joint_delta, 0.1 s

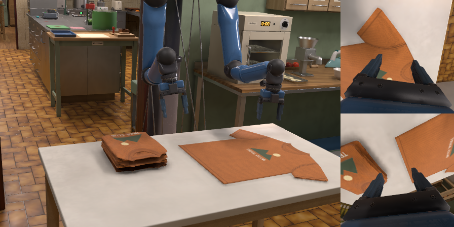R joints 23 -6 128 10 -106 5, 419 -319 164, 32 4 -95, 38 91 16, 76. L joints -11 15 95 0 -111 -19, 511 135 112, 0 0 -100, 50 87 0, 80. Torso joints 736. Base. Camera 1629 -1239 642, -77 57 -30, 58 81 6

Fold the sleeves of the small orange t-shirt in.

R474498486475508428500 L504501491500508441495
